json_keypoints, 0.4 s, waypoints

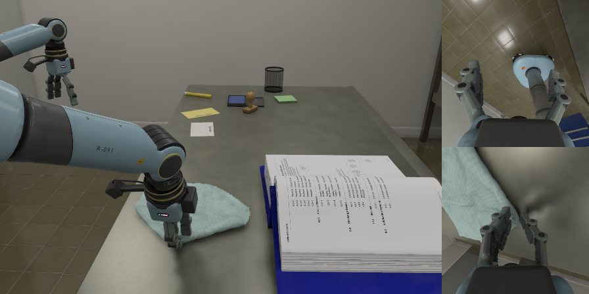R 303 -501 22, 31 20 -93, -79 -50 -37, 17. L 500 241 93, 0 0 -100, 0 -100 0, 104. Camera -109 -965 478, 69 60 -40, 65 -76 0
{"right": {"points": [264.9, -524.2, 133.5, 317.2, -491.5, 28.9, 288.2, -509.8, 15.2]}, "left": {"points": [500.4, 240.9, 212.6, 500.3, 178.9, 92.5, 500.3, 302.9, 92.6]}}

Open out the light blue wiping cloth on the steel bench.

{"right": {"points": [262.8, -525.5, 135.7, 318.6, -490.6, 32.8, 282.6, -513.2, 15.8]}, "left": {"points": [500.4, 240.7, 212.6, 500.3, 178.8, 92.6, 500.3, 302.8, 92.6]}}
